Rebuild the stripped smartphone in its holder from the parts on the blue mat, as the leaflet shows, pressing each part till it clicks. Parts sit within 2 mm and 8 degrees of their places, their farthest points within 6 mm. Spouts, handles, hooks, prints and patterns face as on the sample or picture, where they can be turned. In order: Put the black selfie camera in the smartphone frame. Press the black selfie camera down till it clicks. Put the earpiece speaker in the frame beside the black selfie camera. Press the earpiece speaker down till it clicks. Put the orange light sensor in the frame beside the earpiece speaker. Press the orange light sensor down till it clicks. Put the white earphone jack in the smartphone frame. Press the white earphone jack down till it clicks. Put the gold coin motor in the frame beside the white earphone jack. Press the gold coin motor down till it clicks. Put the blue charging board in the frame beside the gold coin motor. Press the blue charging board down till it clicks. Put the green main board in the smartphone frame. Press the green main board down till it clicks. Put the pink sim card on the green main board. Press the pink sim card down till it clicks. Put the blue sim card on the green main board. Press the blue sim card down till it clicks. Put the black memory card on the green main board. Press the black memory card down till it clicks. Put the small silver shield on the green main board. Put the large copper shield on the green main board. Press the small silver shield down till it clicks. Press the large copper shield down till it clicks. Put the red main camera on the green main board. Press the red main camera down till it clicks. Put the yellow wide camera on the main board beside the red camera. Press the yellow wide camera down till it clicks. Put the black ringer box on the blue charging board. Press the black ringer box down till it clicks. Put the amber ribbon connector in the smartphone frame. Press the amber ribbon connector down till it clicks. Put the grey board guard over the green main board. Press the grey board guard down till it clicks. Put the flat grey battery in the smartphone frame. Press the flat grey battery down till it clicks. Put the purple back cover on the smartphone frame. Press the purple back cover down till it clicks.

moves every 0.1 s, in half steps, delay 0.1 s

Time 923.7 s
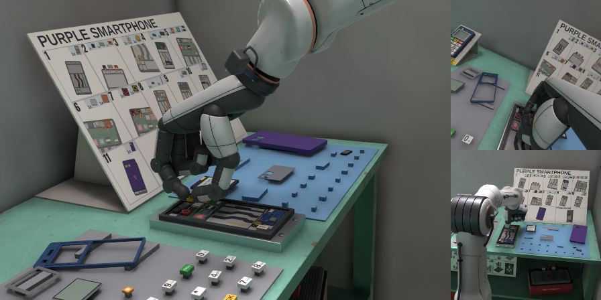C518 R483577432488598485416498555000t524552655i526579657m509563596r486558585l470558577e607484380

R501504501
R503510503
R501514501
R501510501
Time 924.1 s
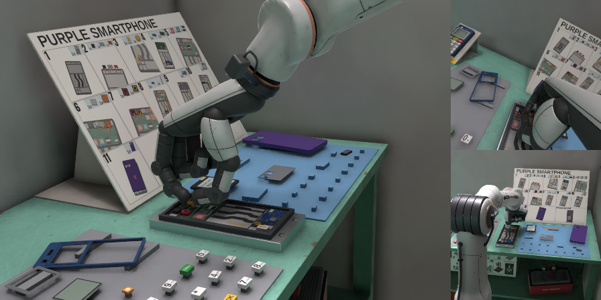C518 R483578433488598485416498555000t524552655i526579657m509563596r486558585l470558577e607484380

R503506500
hold
R501498499
Rt500503499i501498499r500501499
Rt500501500i500499500r500501500
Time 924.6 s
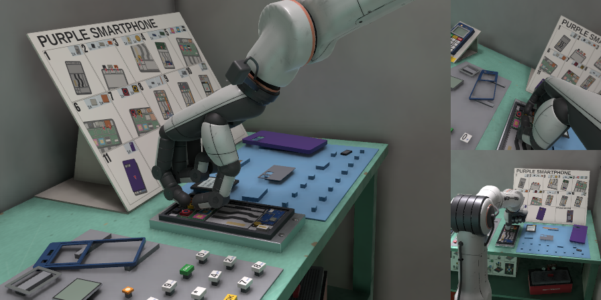C518 R483580433488598485416498555000t524552655i526579657m509563596r486558585l470558577e606484380

Rt500499500i500501500r500500501
Rt500498500r500499500
Rt500497500i500503500
Ri499505500m500500503r500500503l500499502
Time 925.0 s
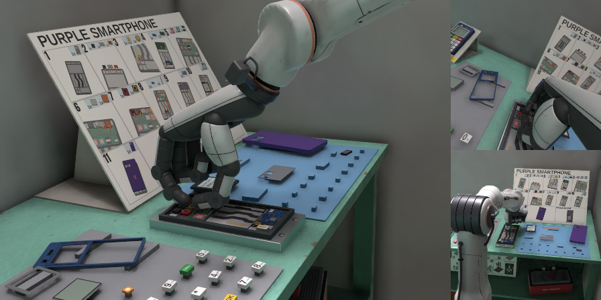C518 R483580433488598485416498555000t524551655i526580657m509563596r486558585l470557577e606484380

Rt500499500m500498505r500500503l500500504
Rm500499507
Rm500499505r499500503l500500502
Rt500501500i500499500l500500502
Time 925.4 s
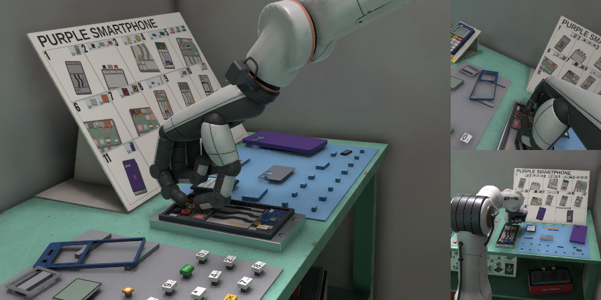C518 R483580433488598485416498555002t524549655i525584657m509561601r486558588l469557580e606484380

Ri500499499m500501503r500500503l500500502
Rr500500503
Rr500500503l501499501
Rl501499501
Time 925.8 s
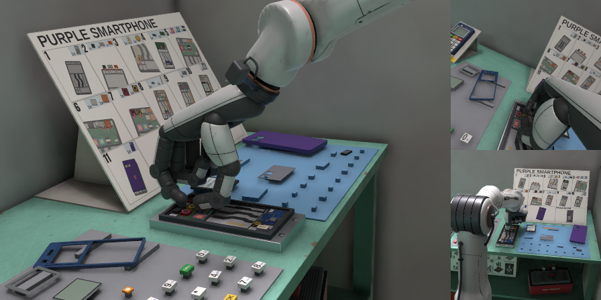C518 R483580433488598485416498555001t524550655i525584657m509562604r486558592l469557582e606484380

R501492499
R503484500t500503500i500497500r500500501l501499501
R506478506t500505500i501495500
R511476512
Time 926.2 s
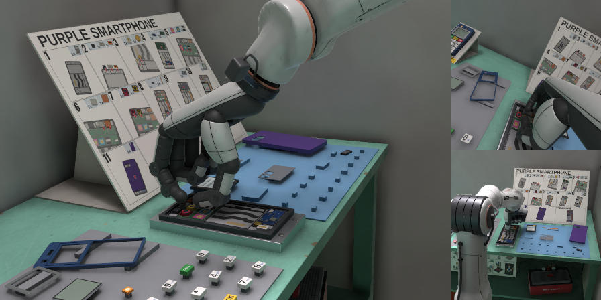C518 R483578433488598485416498555000t524551655i525583657m509562605r486557594l470556584e607484380

R511484514500498500500t500504500i501495500
R510492513t500504500i500495500
R507500507500500500500i500495500
Rt500500499i500499499
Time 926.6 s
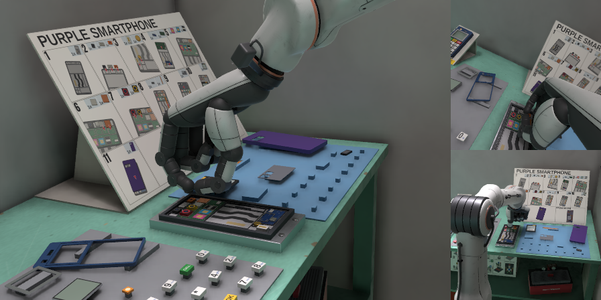C518 R485575435488598485416498554000t524556655i526577657m509562605r486557594l470556584e608483380

R501498499t501505497i501494497m500500499r500500498l500500499
Rt502513493i503487493m500500496r500500496l500500497
Rt503520489i504481489m500499495r500500496l501500496
Rt502516492i502485491m500500495r500500496l502501496
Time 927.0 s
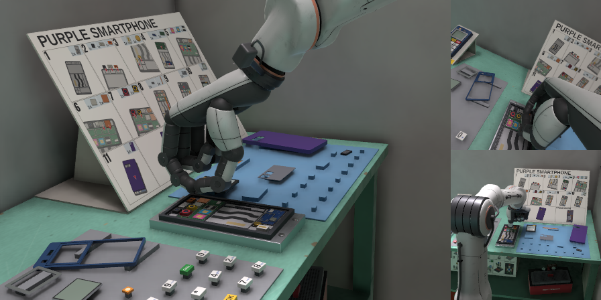C518 R485575436488598485416498554000t525558654i527574656m509562604r486557592l470556583e608483380

Rt501511494i501490494m500500495r500500496l501501496
Rt501505497i501495497m500500496r500500496l501501497
Rt500500499i498500499m500500496r500501496l500500497
R503490500501500499500t500498500i499502500m500500496r500501496l500501497
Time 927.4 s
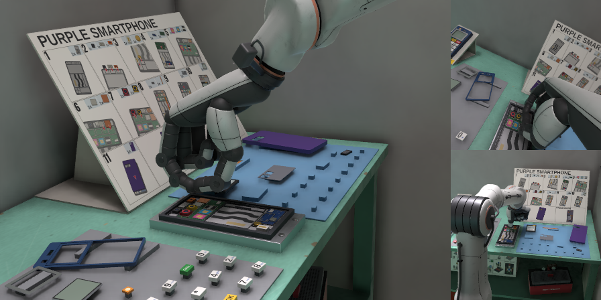C518 R485575435488598485416498554000t524559654i529574656m509562597r486557587l470557578e608483380

R507480496503500497500i499501500m500500496r500501496l500501497
R522472482506500492500m500501499r499502498l500501499
R536470468510500487500t501503498i501496498m500501502r499501501l500500502
R543478461513500485500t502512494i503489493
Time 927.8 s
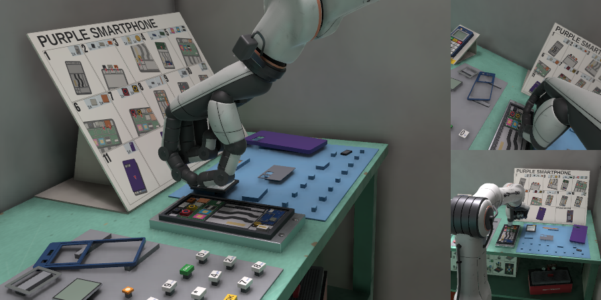C518 R488572434491599487416499554000t524557654i527576656m509562593r486558583l470558575e610483378

R546486461512500483500t503519489i504482488m500501500r500501500l501500500
R540494467507498485500t502514492i501487491m500500496r500501496l500501497
R532496472506498489500t501508495i500492495m500500496
R522500482t502503498i502497498m500501496r500501496l500501497
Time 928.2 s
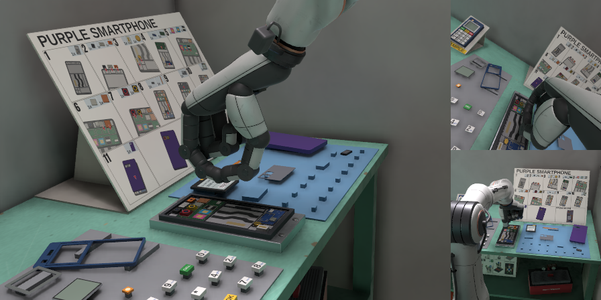C518 R497569427501600496416503554000t523560652i527574655m509563593r486559583l469558575e618481373

R514500489502500496500t501498500i501501500m500501496r500501496l500501497
Rt500496501i498504501m500501496
Rt500496501m500500501r500501501l501500501
Rt500498501m500499505r500500504l501499504
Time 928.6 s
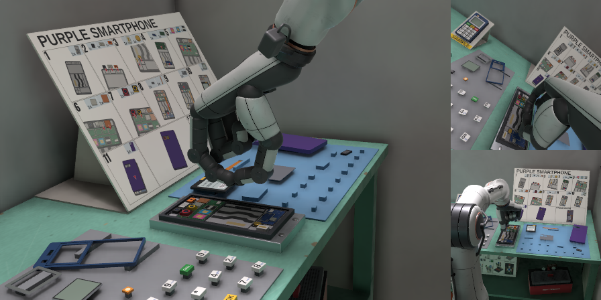C518 R500569424504600498416505554000t524557652i528576655m509564588r486560578l468560571e621481371

Rt501507497i501493496m500498507r500499506l501498505
Rt500497501i499502501m499498515r500497513l501496512
Rt500500502i500500502l501497510
hold
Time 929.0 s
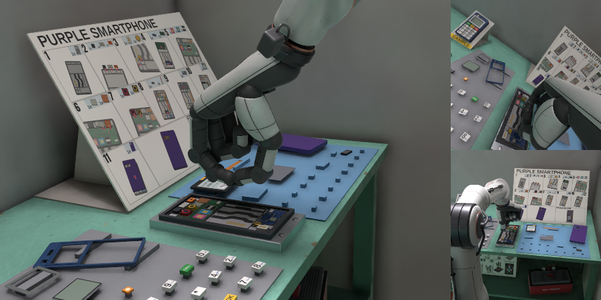C518 R500569424505600498416505554000t524557652i528575654m509562596r486559586l469557578e620481372

Ri500499501
Rt500495500i499507500
Rt500489500i498510500
Rt500485501i498516501
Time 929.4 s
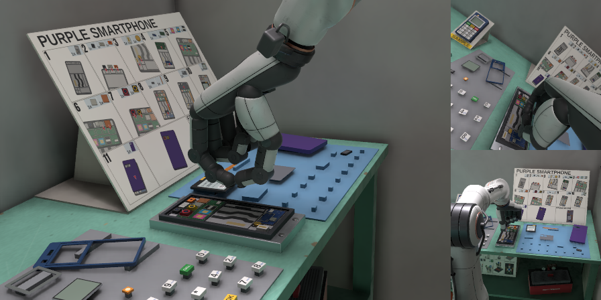C518 R500569424505600498416505554000t524553654i527580657m508562605r486557593l470555585e620481372

Rt499484501i497517500
Rt498484503i497514502
Rt495484512i496518513
Rt498485518i498518521
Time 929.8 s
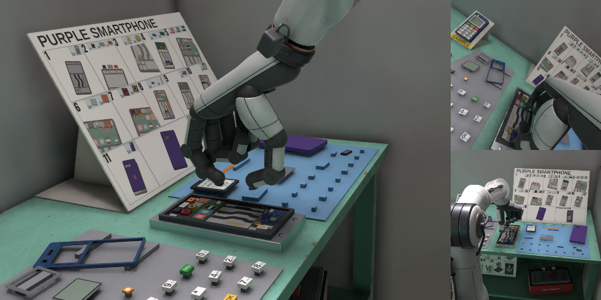C518 R500569424505600498416505554026t523534657i523600659m508562605r486557593l470555585e620481372

Rt502484517i499517516
Rt503485510i500515507
Rt501482504i500515501
Rt500483501i500515500
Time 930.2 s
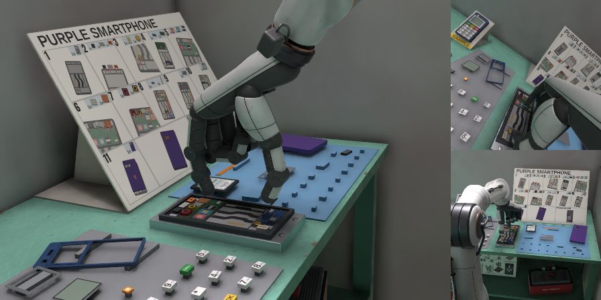C518 R500569424505600498416505554055t523515676i521621678m508562605r486557593l470555585e620481372

R502508493t499481500i500517500
R499520484t500486500i501516498
R499524487t499491499i500511498
R500516494t499492498i500506499
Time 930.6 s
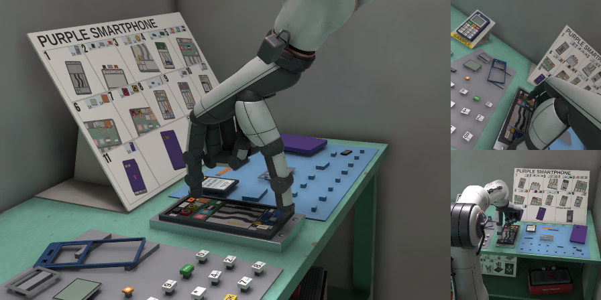C518 R500572422505600498416505554091t522491677i522645677m508562605r486557593l470555585e620481372

R503508500
hold
hold
hold
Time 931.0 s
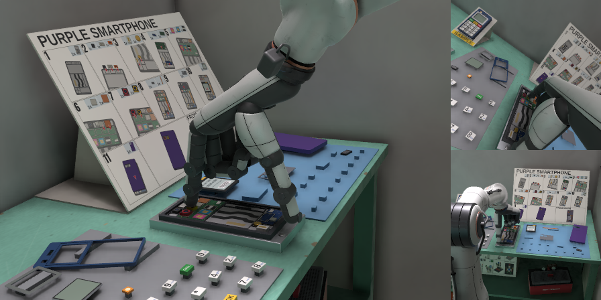C518 R500574422505600498416505554098t521485675i521648676m508562605r486557593l470555585e620481372

hold
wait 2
R504498504500490500500
R507498510500482500500
R508498514499480501500
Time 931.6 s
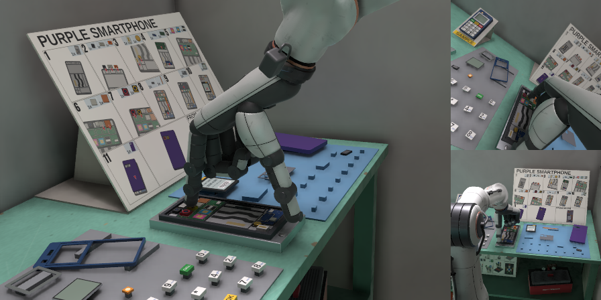C518 R500574422505600498414505552099t521485675i521648676m508562605r486557593l470555585e620481372

R508500514499480501500
R508500514500480500500
R507498513500480500500
R504498507
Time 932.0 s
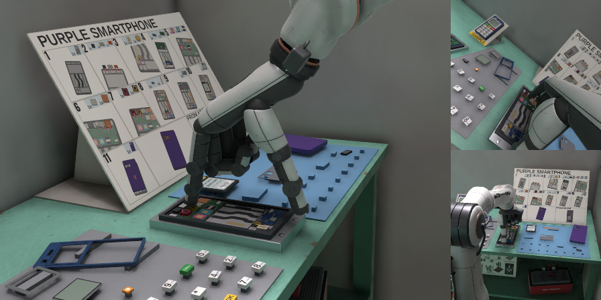C518 R502574425505600499407505537098t521485675i521647677m508562605r486557593l470555585e620481372

R503498503
R503494500500500500500
R501486501
R501478504
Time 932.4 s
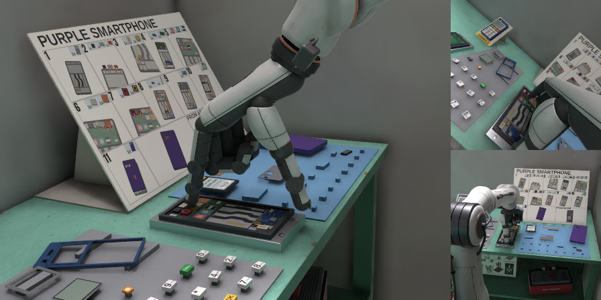C518 R502573426505600499406505533098t521485675i521647677m508562605r486557593l470555585e620481373

R504476507
R505482509
R504490507
R503496506
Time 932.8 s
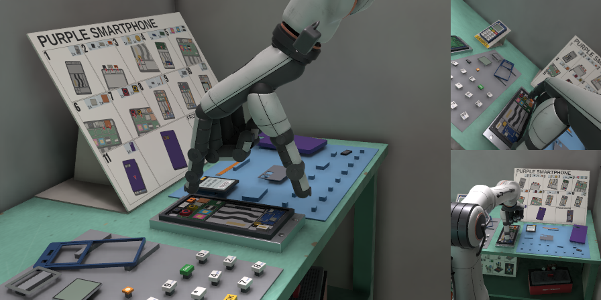C518 R503569428505600499406505533098t521485675i521647677m508562605r486557593l470555585e620481372

R501498501
hold
Rt500503501i500497501
hold
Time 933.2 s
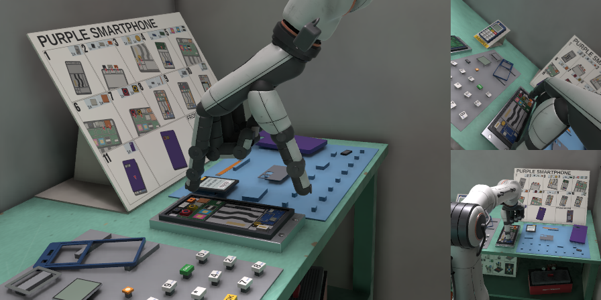C518 R503569428505600499406505533098t521485675i521647677m508562605r486557593l470555585e620481372

hold
hold
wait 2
R502504496t500496499i500504499
R500510492
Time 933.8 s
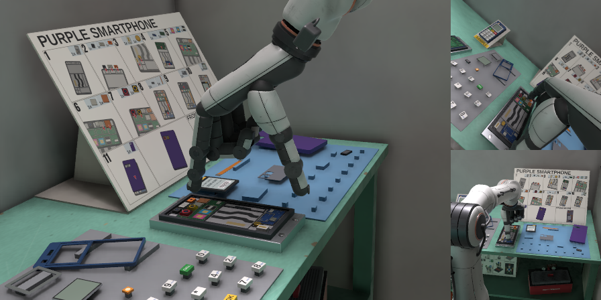C518 R503569428505600499406505533094t521488676i521644678m508562605r486557593l470555585e620481372

R500516492
R500518494
R500518497
R501514499
